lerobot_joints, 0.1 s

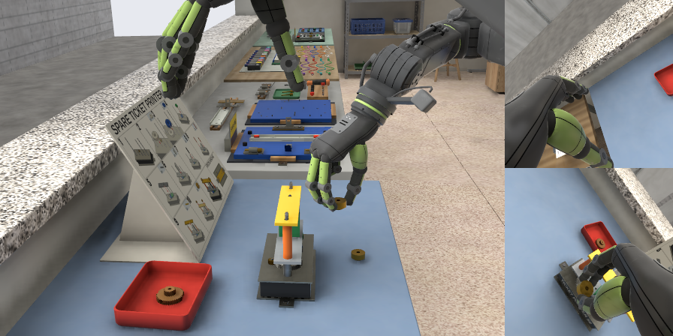R joints 110 73 -112 130 68 -54 41, 420 -235 159, 0 0 -100, 92 39 0, 17, tips 15 30 124, 24 62 125, 6 63 125, -10 41 58, -21 40 52. L joints 111 20 -73 80 -107 98 -124, 551 66 410, 0 0 -100, -100 0 0, 96, tips 15 12 123, 21 -106 124, 4 -106 125, -13 -107 122, -28 -104 102. Torso joints 417. Base. Camera 503 619 513, 6 -94 -33, -100 -5 -3
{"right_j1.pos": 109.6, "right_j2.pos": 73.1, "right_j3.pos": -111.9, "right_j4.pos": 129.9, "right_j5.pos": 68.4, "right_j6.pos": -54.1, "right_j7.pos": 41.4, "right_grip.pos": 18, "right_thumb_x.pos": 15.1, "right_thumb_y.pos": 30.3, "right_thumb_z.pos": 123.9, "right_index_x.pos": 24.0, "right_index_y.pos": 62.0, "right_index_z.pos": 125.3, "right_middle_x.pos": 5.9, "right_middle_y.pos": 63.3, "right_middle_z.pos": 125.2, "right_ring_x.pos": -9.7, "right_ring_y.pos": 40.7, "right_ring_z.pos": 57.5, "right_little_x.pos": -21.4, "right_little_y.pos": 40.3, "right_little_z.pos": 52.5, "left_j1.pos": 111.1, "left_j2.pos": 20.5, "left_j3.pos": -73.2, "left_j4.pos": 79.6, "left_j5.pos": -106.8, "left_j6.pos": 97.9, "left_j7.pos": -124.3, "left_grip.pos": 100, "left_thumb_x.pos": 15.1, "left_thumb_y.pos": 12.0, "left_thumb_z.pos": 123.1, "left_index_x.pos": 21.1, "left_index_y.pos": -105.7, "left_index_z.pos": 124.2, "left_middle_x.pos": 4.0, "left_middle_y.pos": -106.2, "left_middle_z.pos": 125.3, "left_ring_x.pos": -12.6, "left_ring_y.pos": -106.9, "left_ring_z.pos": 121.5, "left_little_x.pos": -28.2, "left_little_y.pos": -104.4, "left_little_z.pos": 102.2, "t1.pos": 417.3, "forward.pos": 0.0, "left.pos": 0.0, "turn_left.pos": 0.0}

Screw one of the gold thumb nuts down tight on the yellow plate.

{"right_j1.pos": 110.5, "right_j2.pos": 71.8, "right_j3.pos": -109.5, "right_j4.pos": 121.9, "right_j5.pos": 87.9, "right_j6.pos": -50.3, "right_j7.pos": 12.2, "right_grip.pos": 3, "right_thumb_x.pos": 16.0, "right_thumb_y.pos": 44.2, "right_thumb_z.pos": 119.8, "right_index_x.pos": 22.8, "right_index_y.pos": 55.2, "right_index_z.pos": 123.3, "right_middle_x.pos": 5.5, "right_middle_y.pos": 56.3, "right_middle_z.pos": 122.3, "right_ring_x.pos": -9.7, "right_ring_y.pos": 41.0, "right_ring_z.pos": 56.9, "right_little_x.pos": -21.1, "right_little_y.pos": 40.5, "right_little_z.pos": 52.3, "left_j1.pos": 111.1, "left_j2.pos": 20.4, "left_j3.pos": -73.2, "left_j4.pos": 79.5, "left_j5.pos": -106.8, "left_j6.pos": 97.9, "left_j7.pos": -124.3, "left_grip.pos": 100, "left_thumb_x.pos": 15.0, "left_thumb_y.pos": 12.0, "left_thumb_z.pos": 123.1, "left_index_x.pos": 21.1, "left_index_y.pos": -105.6, "left_index_z.pos": 124.2, "left_middle_x.pos": 4.0, "left_middle_y.pos": -106.2, "left_middle_z.pos": 125.3, "left_ring_x.pos": -12.6, "left_ring_y.pos": -106.9, "left_ring_z.pos": 121.5, "left_little_x.pos": -28.2, "left_little_y.pos": -104.4, "left_little_z.pos": 102.2, "t1.pos": 417.2, "forward.pos": -0.1, "left.pos": 0.0, "turn_left.pos": 0.0}
